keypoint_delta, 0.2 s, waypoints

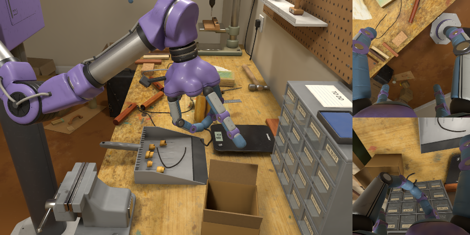R 69 393 637, 26 96 -7, 81 -18 56, 0, tips 0 -7 164, 132 0 168, 0 9 164, -132 0 169. L -197 211 1501, 0 100 0, 3 0 -100, 195, tips 0 110 179, 110 0 179, 0 -110 179, -110 0 179. Camera 1411, 0 50 87, 100 -1 0

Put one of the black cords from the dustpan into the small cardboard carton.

R529497451484503499484506501t500504497i500500500m500495496r494500495 L500500500500500500500500500
